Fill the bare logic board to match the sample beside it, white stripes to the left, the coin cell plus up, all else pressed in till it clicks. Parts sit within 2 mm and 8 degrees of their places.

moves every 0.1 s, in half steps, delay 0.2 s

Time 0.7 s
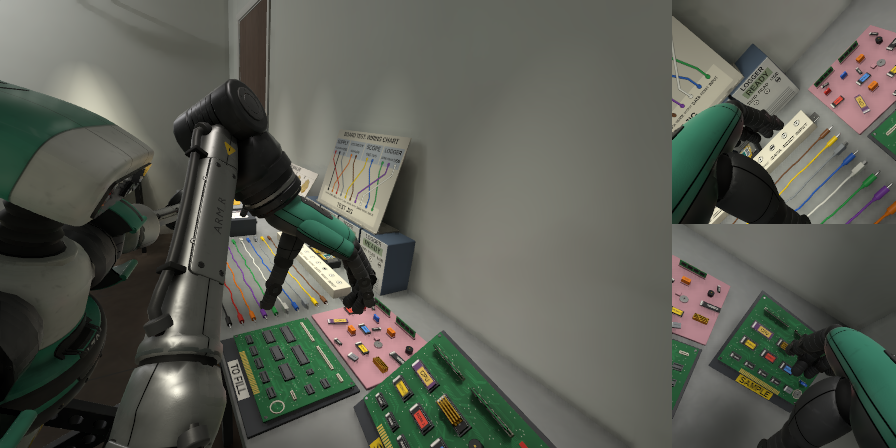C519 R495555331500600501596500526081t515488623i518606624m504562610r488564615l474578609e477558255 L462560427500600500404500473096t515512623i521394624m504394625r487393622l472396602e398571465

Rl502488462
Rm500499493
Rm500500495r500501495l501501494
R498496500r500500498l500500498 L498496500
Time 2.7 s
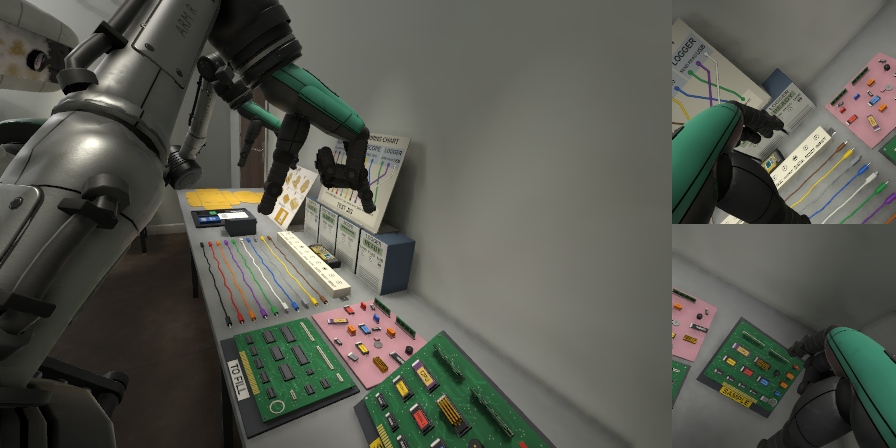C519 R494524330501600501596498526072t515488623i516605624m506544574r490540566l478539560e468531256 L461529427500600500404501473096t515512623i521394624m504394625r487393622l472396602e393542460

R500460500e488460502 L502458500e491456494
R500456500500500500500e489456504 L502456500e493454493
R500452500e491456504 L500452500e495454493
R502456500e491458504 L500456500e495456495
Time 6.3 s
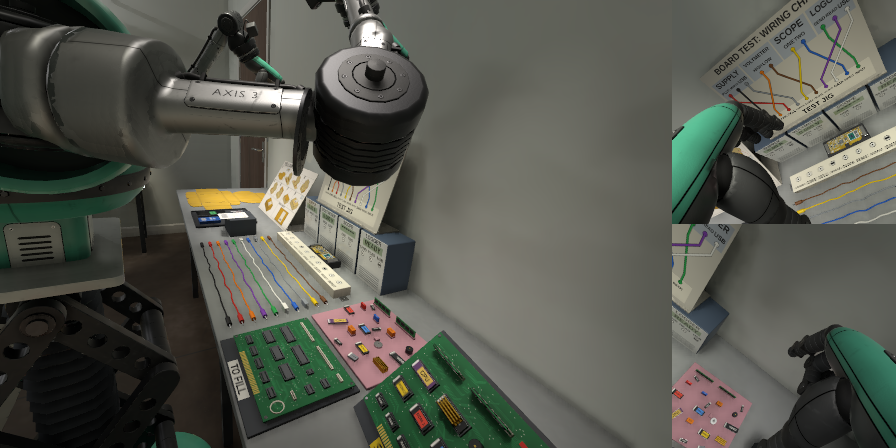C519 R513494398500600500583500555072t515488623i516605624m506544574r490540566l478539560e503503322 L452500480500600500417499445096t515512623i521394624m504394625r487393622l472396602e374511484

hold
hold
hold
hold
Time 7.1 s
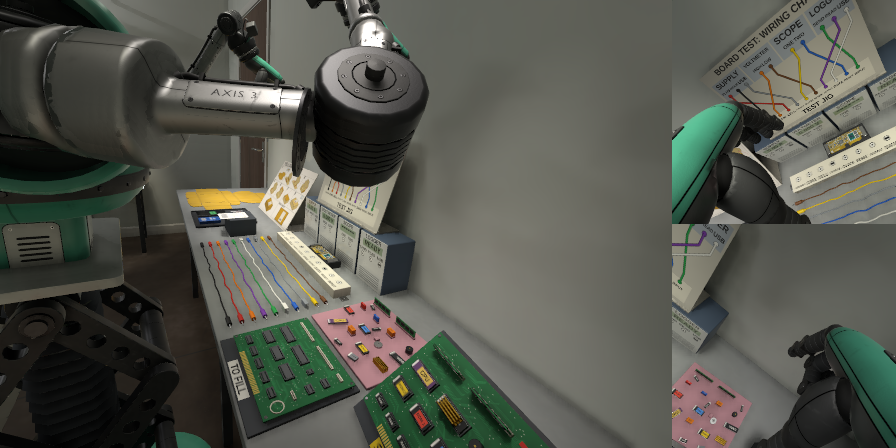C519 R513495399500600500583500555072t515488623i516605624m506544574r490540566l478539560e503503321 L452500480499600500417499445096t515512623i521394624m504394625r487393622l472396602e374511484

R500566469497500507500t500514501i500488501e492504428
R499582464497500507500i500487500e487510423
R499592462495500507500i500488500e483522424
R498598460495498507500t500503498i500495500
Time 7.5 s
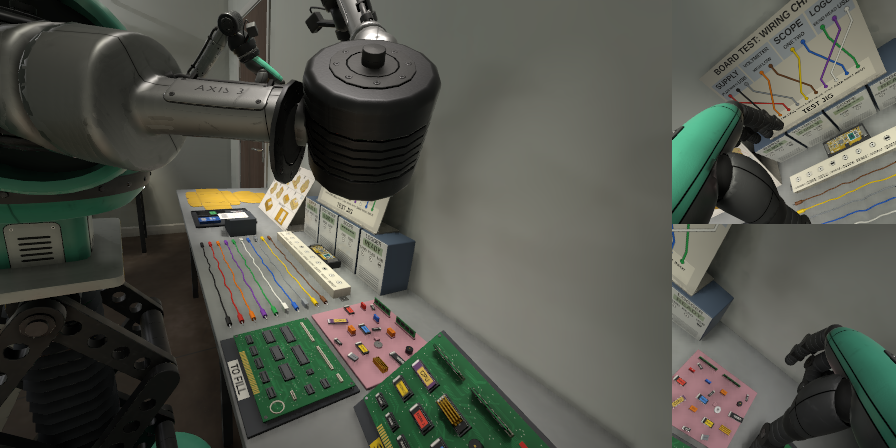C519 R513510393496600498584504555048t515503626i515591625m506544574r490540566l478539560e502504306 L452500480499600500417499445096t515512623i521394624m504394625r487393622l472396602e374511484

R500598459495498507500t500507499i500496500
R500600459497500507500t500502500i500496500
R500598459497500505500t500507500i501489499m500500498r500500498l501500498
R498598460495500505500t500503500i500499500m501500500r501500500l501500500
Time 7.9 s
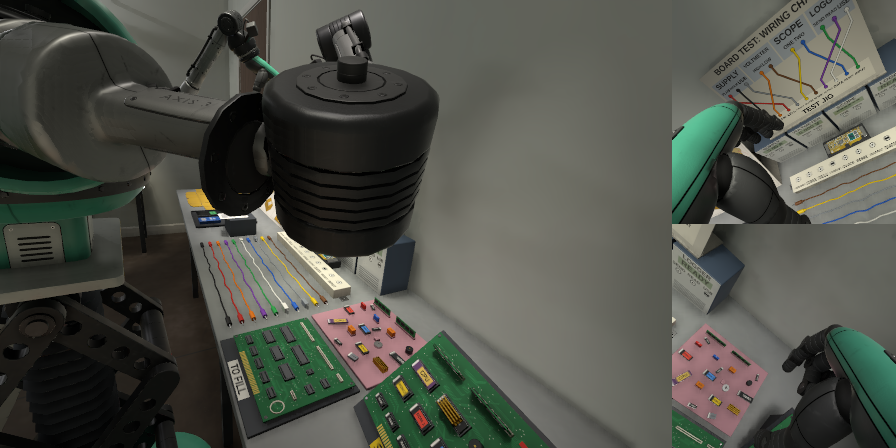C519 R513531384491599495583510555039t515508624i515583625m506544574r490540566l478539560e497510292 L452500481499600499417499445096t515512623i521394624m504394625r487393622l472396602e374511484

R498598460495500505500t500506500i500496500r501500500
R500598459495500507500t500501500i500505501m500500501r500500501l500500501
R501596461497500507500i500503500
R500584465497500505500
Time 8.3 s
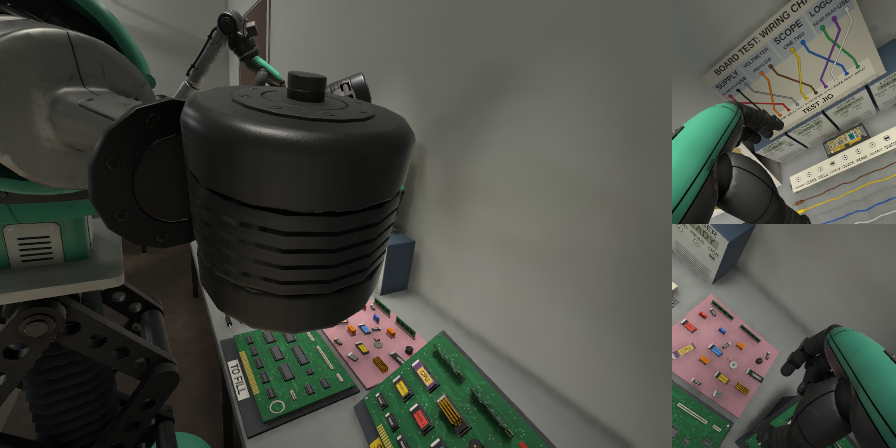C519 R513552375487599491582515555033t515513624i515578625m507544574r491540566l479539559e491514281 L452500480499600499417499445096t515512623i521394624m504394625r487393622l472396602e374511484

R498570470497500505500
R500552478497500505500
R501538485
R500518492498500502500
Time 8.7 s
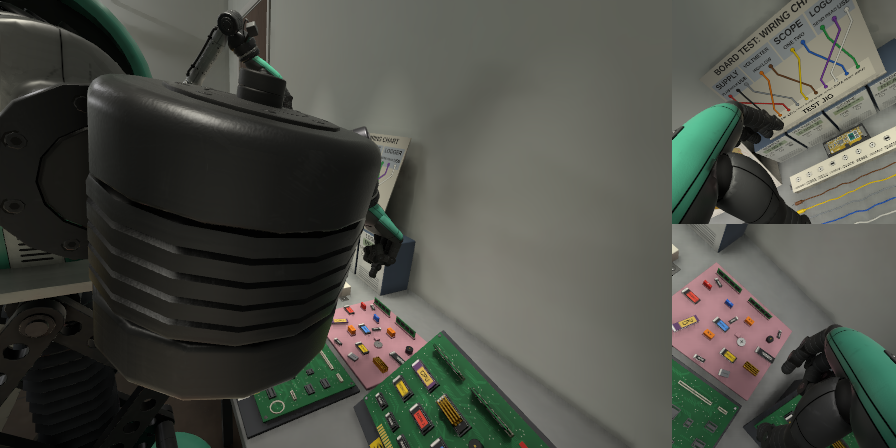C519 R513566370484598489581520555035t515512624i515582625m506544574r490540566l479539560e488514276 L452500480499600500417499445096t515512623i521394624m504394625r487393622l472396602e374511484

hold
R500500500
hold
R500500502t500503500i500497500
R506498509t500508500i500492500
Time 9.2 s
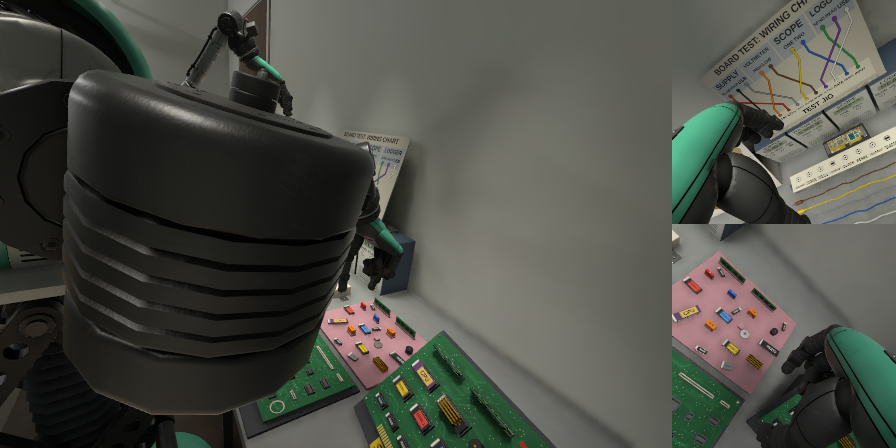C519 R513570368482598488581521554035t515512624i515582625m506544574r490540566l479539560e487515275 L452500480499600500417499445096t515512623i521394624m504394625r487393622l472396602e374511484

R512498520500498498500t500512500i500488500
R519500535502492498500t500511500i500488500
R528502550502482498500t500510500i500488500
R537504568503470495500t500509500i500495500
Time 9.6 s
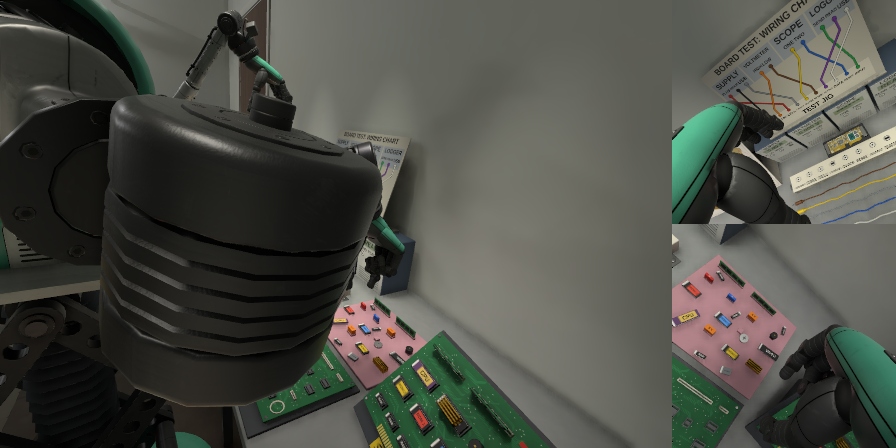C519 R515570372483598488580520556020t515522625i515571625m506544574r490540566l479539560e489517279 L452500480499600500417499445096t515512623i521394624m504394625r487393622l472396602e374511484

R544506581505460495500t500504500i500495500
R547512587507450493500t500504500i500497500
R547520587511442492500t500503499i500495499
R546538583513438491500t500502500i500498500
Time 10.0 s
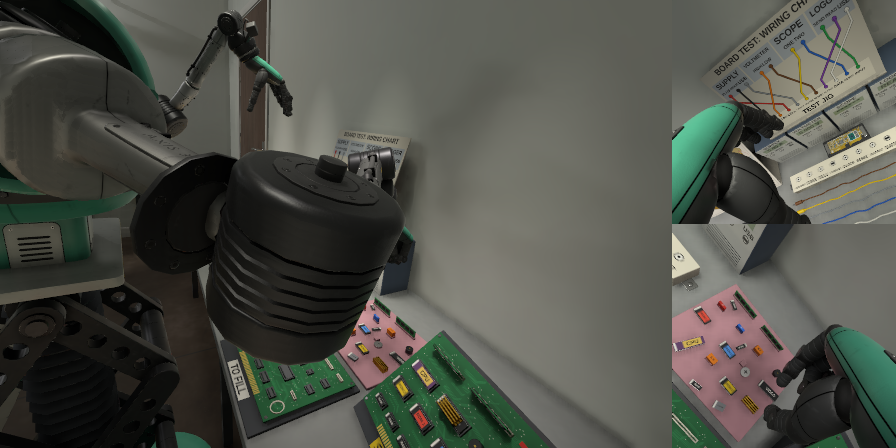C519 R524571388490599487562517577009t515530625i515564626m506544574r490540566l479539560e494523292 L452500480499600500417499445096t515512623i521394624m504394625r487393622l472396602e374511484

R542554573513438493500t500505499i501495499
R533574555511438496500t500509497i501491497m500500497r500500497l500500498
R523590536513438495500t499500500i500501500m500500501r500500501l501500500
R514602520511446496500m500500501r500500501l500500501
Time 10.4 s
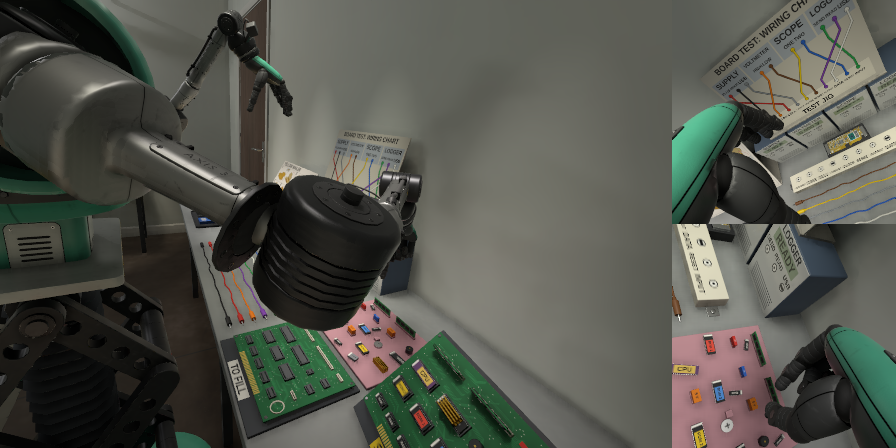C519 R533582404498600492522509597000t516535623i516557624m506544573r490540565l479539559e497530307 L452500481499600500417499445096t515512623i521394624m504394625r487393622l472396602e374511484

R506604509510454498500l500500501
R502592502508464499500t500497501
R500576500506476499500
R500558498504488499500
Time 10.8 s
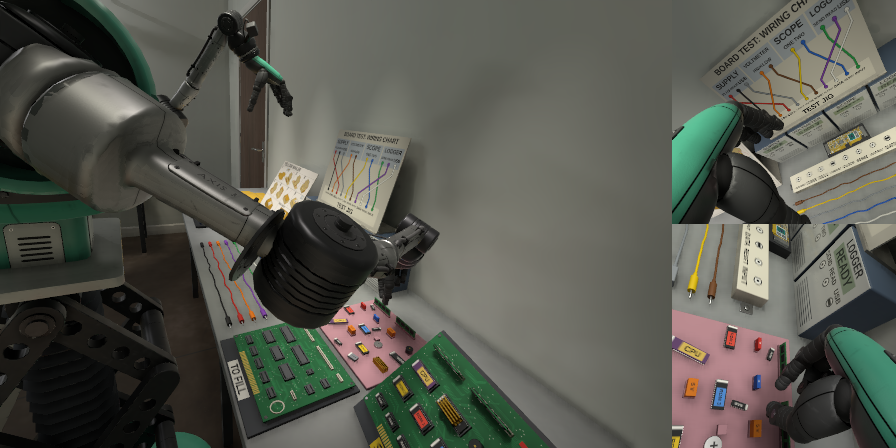C519 R534603408500600498488502599005t515533624i516561625m506544574r490540566l479539560e494538317 L452500480499600500417499445096t515512623i521394624m504394625r487393622l472396602e374511484

R500540500e495508517
R500520498
hold
hold
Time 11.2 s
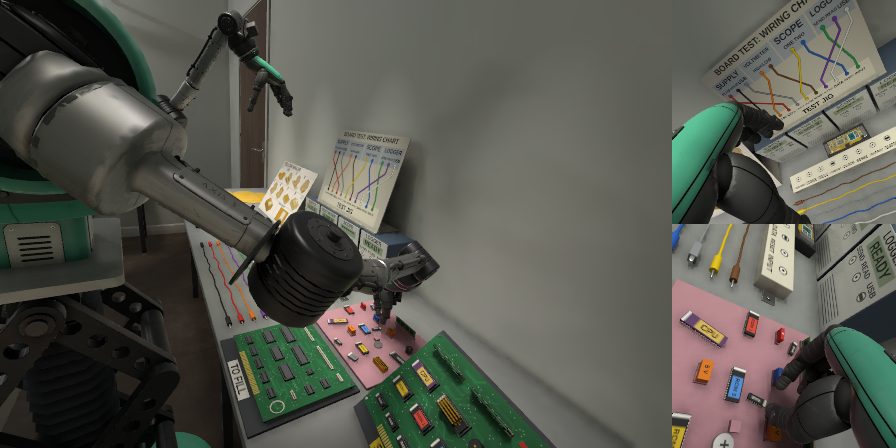C519 R535612408500600500482500598006t515532625i516561625m506544575r490540566l479539560e492541321 L452500481499600500417499445096t515512623i521394624m504394625r487393622l472396602e374511484

hold
R496504501500498500500t500498500i499503500
R490508502
R492514501
R496518501
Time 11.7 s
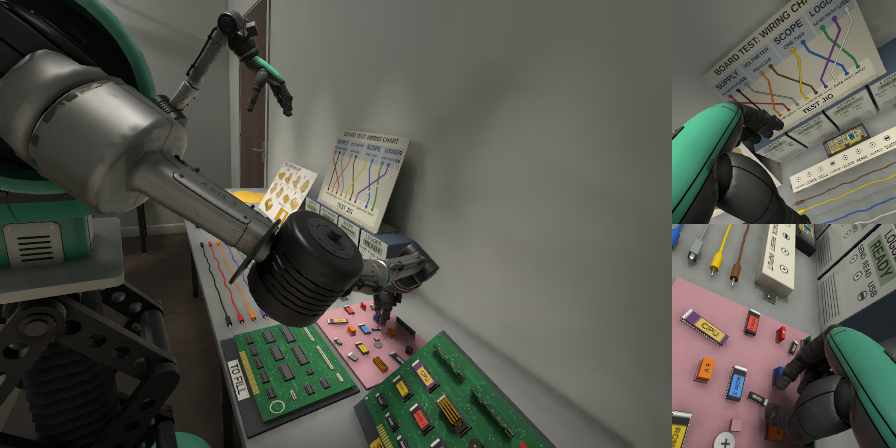C519 R534612408500600500482500598006t515531625i516562625m506544575r490540566l479539560e492541321 L452500480499600500417499445096t515512623i521394624m504394625r487393622l472396602e374511484

R500524500
R500526500
R500524500
R500518500
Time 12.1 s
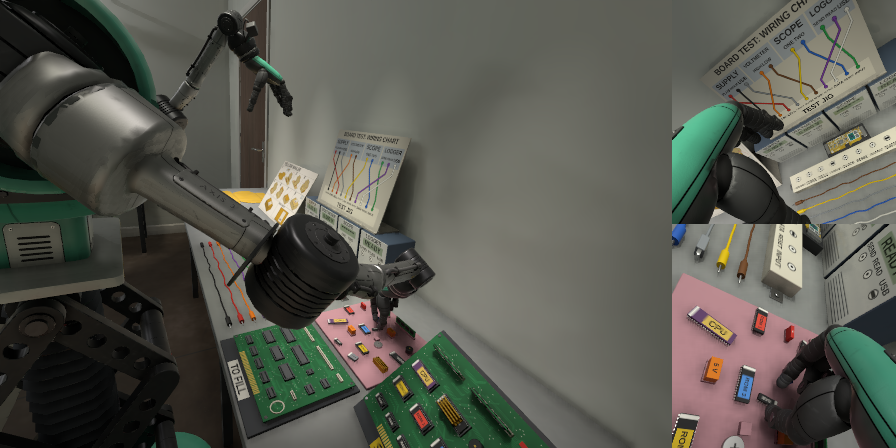C519 R533617408500600500481500598009t515530625i515564625m506544575r490540566l479539560e491543323 L452500480499600500417499445096t515512623i521394624m504394625r487393622l472396602e374511484

R500510498
hold
Rt500501500
hold
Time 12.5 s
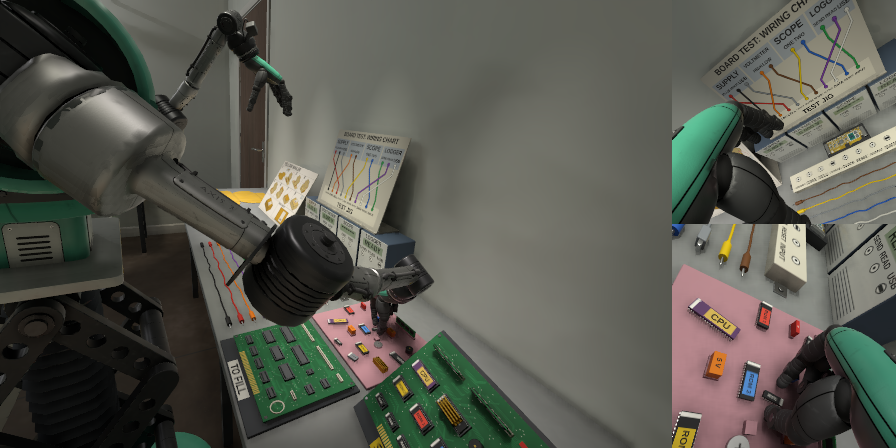C519 R533619408501600500481500598009t515529624i515564625m506544575r490540566l479539560e490543324 L451500480500600500417499445096t515512623i521394624m504394625r487393622l472396602e374511484

hold
R500506498i500500501
R500504498
R500502498
hold
Ri500501500
